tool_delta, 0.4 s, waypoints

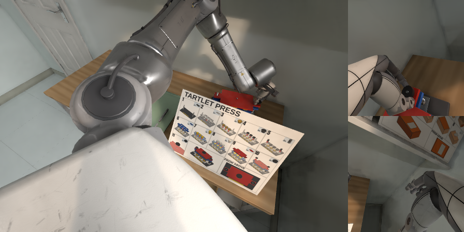R 459 110 166, 0 100 0, 84 0 54, 104, tips 9 -10 133, 25 112 135, 7 113 135, -11 113 131. L 426 535 496, -1 100 1, -87 -1 -49, 11, tips 16 -32 134, 17 -71 135, 7 -47 70, -11 -45 62. Base. Head 58 53. Camera 652, 0 80 60, 100 0 0

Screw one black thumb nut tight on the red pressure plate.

R499500500500500500500r500500500 L500498500502501603489t501486496i502514496m500499498r500499498 B500500500
